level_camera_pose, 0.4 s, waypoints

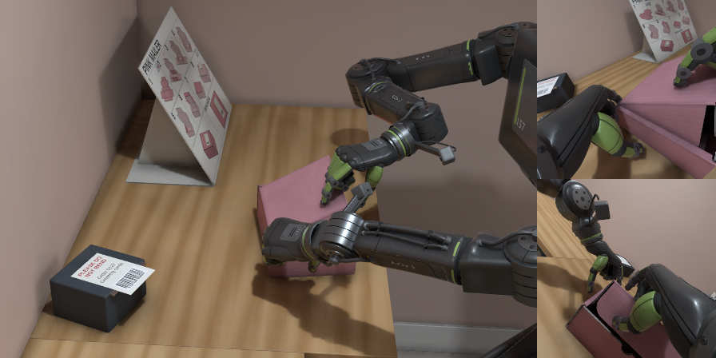R 147 751 1291, -45 86 -24, -77 -51 -39, 34, tips 14 12 125, 15 79 125, 6 43 73, -10 40 66, -21 39 59. L 59 820 1224, 5 86 51, 87 21 -45, 52, tips 15 -2 124, 14 -95 125, 6 -44 74, -10 -40 66, -21 -39 59. Base. Camera 872, 1 48 88, 100 -3 0
R537688573455586476423449461034t500500500i500500500m500500500r500500500l500500500 L515705556505586551587521455052t500500500i500500500m500500500r500500500l500500500 B500500500

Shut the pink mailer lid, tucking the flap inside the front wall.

R536688573455586476423449461019t501505500m500500503r500499500l499500500 L515705556505586551587521455049i503507501r500501499
